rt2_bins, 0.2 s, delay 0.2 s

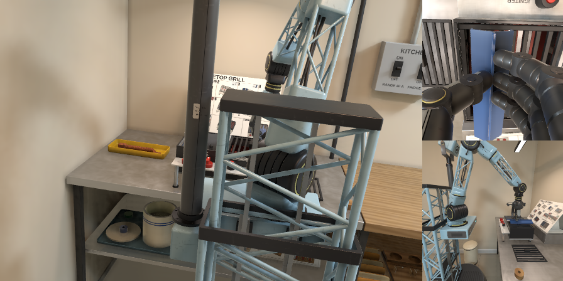R 583 54 220, 1 9 -100, 3 100 9, 0, tips 0 -11 175, 30 9 178, 0 9 178, -30 9 178. Base. Camera -841 68 671, 94 12 -33, 16 -98 8

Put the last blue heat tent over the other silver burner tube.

0 128 167 129 124 129 130 255 128 128 128 128 128 128 128 128 128 128 128 128 128 128 128
